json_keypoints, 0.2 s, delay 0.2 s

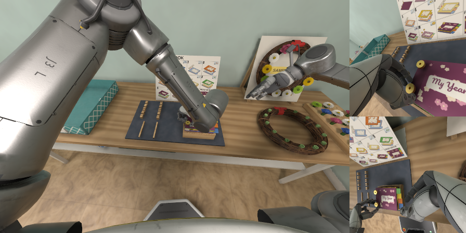R 544 -375 236, -38 86 -35, 57 -8 -82, 5, tips 16 35 135, 17 66 135, 7 47 80, -11 44 71. L 510 -92 102, 0 0 -100, -75 -67 0, 27, tips 15 -28 134, 25 -72 135, 6 -72 135, -11 -43 72. Base. Head -3 48. Camera 134 -8 570, 67 -3 -75, -5 -100 0
{"right": {"points": [590.2, -477.4, 277.8, 537.2, -373.7, 246.1, 551.4, -375.7, 225.8], "thumb": [16.0, 35.4, 134.6], "index": [16.6, 66.1, 135.4], "middle": [6.6, 47.1, 79.9], "ring": [-10.7, 43.6, 71.2]}, "left": {"points": [510.1, -92.4, 222.4, 492.3, -108.2, 102.4, 527.6, -76.6, 102.4], "thumb": [14.9, -28.4, 133.8], "index": [25.2, -71.9, 135.0], "middle": [6.5, -71.9, 134.7], "ring": [-10.7, -43.4, 71.5]}, "base": [0.0, 0.0, 0.000], "head": [-0.052, 0.837]}

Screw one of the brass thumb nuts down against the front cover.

{"right": {"points": [590.4, -478.2, 277.4, 537.3, -374.5, 245.9, 551.8, -376.5, 225.2], "thumb": [16.1, 35.5, 134.7], "index": [16.6, 66.2, 135.3], "middle": [6.5, 47.1, 80.0], "ring": [-10.7, 43.6, 71.3]}, "left": {"points": [511.1, -93.5, 221.5, 496.1, -105.8, 101.5, 525.8, -80.5, 101.5], "thumb": [15.9, -32.4, 133.8], "index": [25.2, -67.9, 135.0], "middle": [6.5, -67.9, 134.7], "ring": [-10.6, -43.4, 71.5]}, "base": [0.0, -0.1, 0.000]}
